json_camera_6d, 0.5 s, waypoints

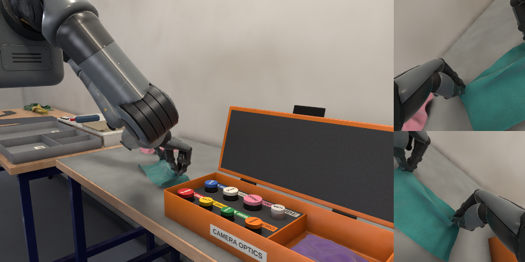R -61 133 1063, 7 96 26, 81 -21 55, 0, tips 17 39 124, 24 50 125, 6 45 124, -14 42 56. L -132 98 1239, 9 97 24, -91 18 -37, 0, tips 16 -40 124, 24 -48 124, 6 -52 126, -14 -43 56. Camera 397, 0 -98 -21
{"right": {"position": [-0.061, 0.133, 1.063], "rotation": [-0.587, -0.170, 0.792, 0.806, -0.211, 0.553], "gripper": 0.000, "thumb": [0.017, 0.039, 0.124], "index": [0.024, 0.050, 0.125], "middle": [0.006, 0.045, 0.124], "ring": [-0.014, 0.042, 0.056]}, "left": {"position": [-0.132, 0.098, 1.239], "rotation": [0.401, 0.187, -0.897, -0.912, 0.177, -0.371], "gripper": 0.000, "thumb": [0.016, -0.040, 0.124], "index": [0.024, -0.048, 0.124], "middle": [0.006, -0.052, 0.126], "ring": [-0.014, -0.043, 0.056]}}

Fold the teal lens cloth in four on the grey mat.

{"right": {"position": [-0.039, 0.126, 1.073], "rotation": [-0.587, -0.167, 0.792, 0.805, -0.224, 0.550], "gripper": 0.000, "thumb": [0.019, 0.058, 0.116], "index": [0.023, 0.040, 0.121], "middle": [0.006, 0.039, 0.120], "ring": [-0.013, 0.042, 0.056]}, "left": {"position": [-0.122, 0.091, 1.244], "rotation": [0.401, 0.189, -0.896, -0.910, 0.198, -0.365], "gripper": 0.000, "thumb": [0.019, -0.061, 0.116], "index": [0.023, -0.041, 0.122], "middle": [0.006, -0.040, 0.120], "ring": [-0.013, -0.042, 0.057]}}
